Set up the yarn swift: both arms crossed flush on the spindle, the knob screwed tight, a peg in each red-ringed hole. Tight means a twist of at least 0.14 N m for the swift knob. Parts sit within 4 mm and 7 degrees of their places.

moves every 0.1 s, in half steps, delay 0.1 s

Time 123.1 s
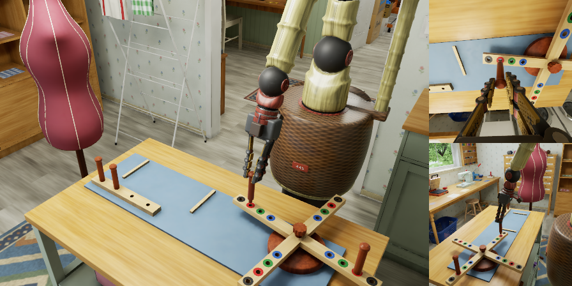C532 R529668478483596478579500439024e572515537

R494514503
R494514503
R494514503
R494512503
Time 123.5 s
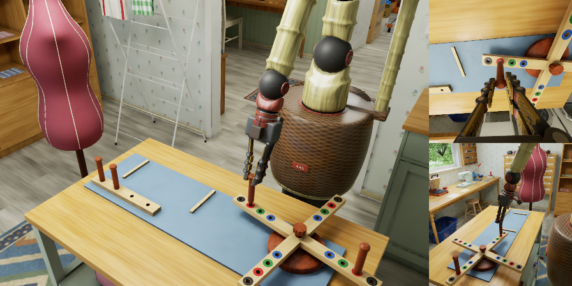C532 R529670478483596478579500439024e571516536

hold
hold
hold
hold
hold
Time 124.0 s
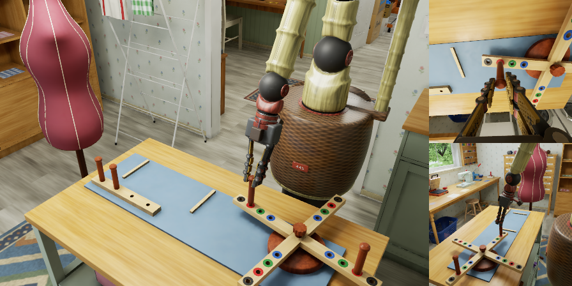C532 R529672478483596478579500439023e571517535

R492504501
R492508503
R492510503
R494512503
R494512503
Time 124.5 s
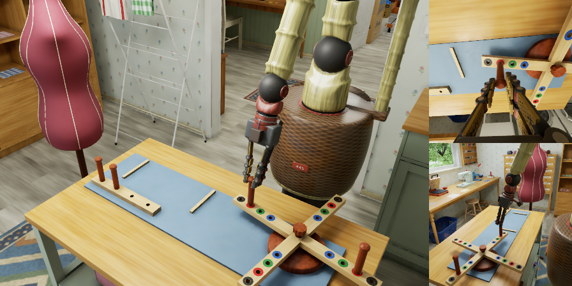C532 R529673478483596478579500439024e570517534

R493510505
R492506503
R492504503
hold
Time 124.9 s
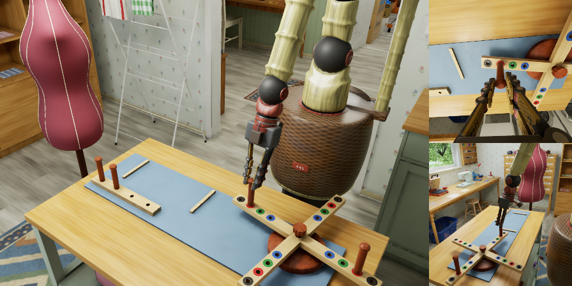C532 R529674478483596478579500439023e570518534

hold
hold
R494502503500500500522
hold
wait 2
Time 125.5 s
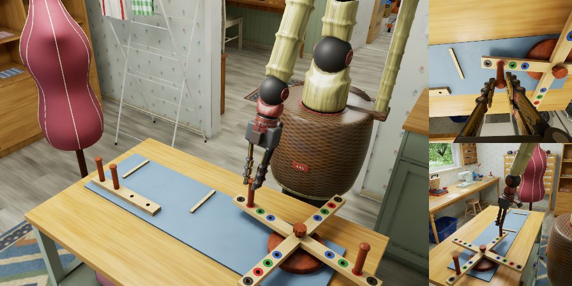C532 R529674478483596478579500439023e569518533

hold
hold
hold
hold
